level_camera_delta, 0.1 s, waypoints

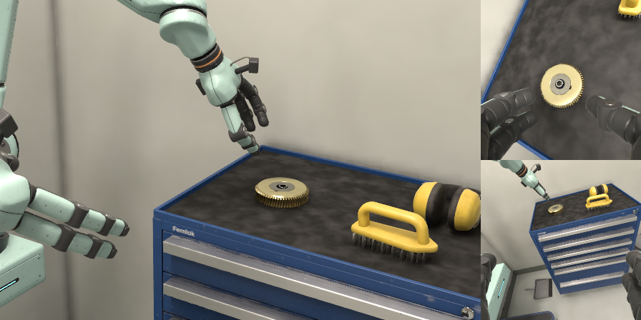R -212 397 887, 41 45 80, 78 28 -56, 152, tips 0 -92 177, 15 90 178, -15 90 178. L 41 518 1503, 49 84 23, -7 30 -95, 60, tips 0 42 176, 15 -40 178, -15 -40 178. Camera 1636, 1 36 93, 100 -3 0

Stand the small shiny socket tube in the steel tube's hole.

R500500500500500500500 L494498496500500500501t500500500i500499500m500499500
